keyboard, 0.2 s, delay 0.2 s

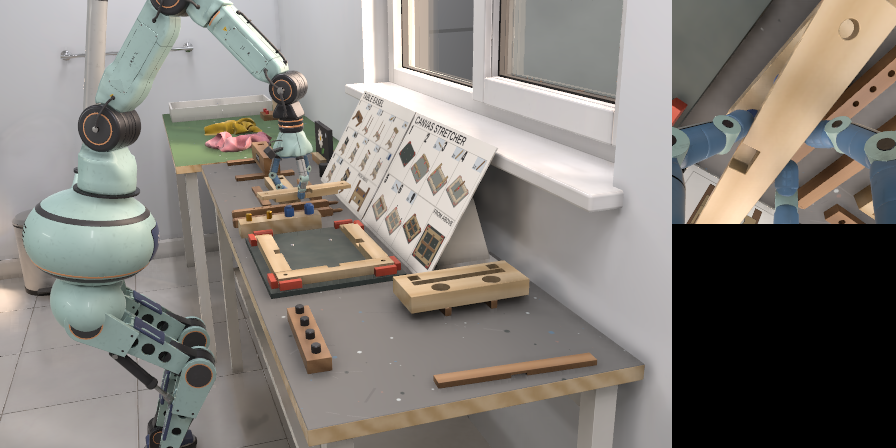R -122 490 1727, 0 100 1, -45 -1 89, 36, tips 0 -32 147, 18 13 144, -19 13 144. Base. Camera 585, -1 32 95, 100 5 0

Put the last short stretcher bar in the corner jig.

> d2 f15 s33 e4 x15
